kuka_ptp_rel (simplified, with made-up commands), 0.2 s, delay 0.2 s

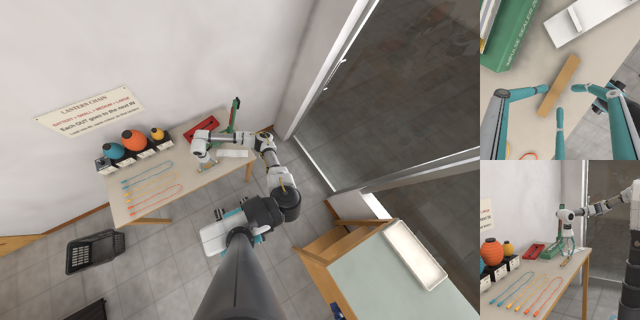R joints 61 19 -77 89 -118 92 60, 464 42 52, 0 0 -100, -99 -10 0, 54, tips 0 -34 199, 28 16 199, -29 16 199. Torso joints 482. Base. Camera 30 -26 1131, 33 -13 -93, -38 -93 0

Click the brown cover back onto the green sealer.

PTP_REL {A1 -0.66, A2 -0.22, A3 -0.39, A4 -1.10, A5 -0.65, A6 -1.04, A7 -0.60}
GRIP(54.3)
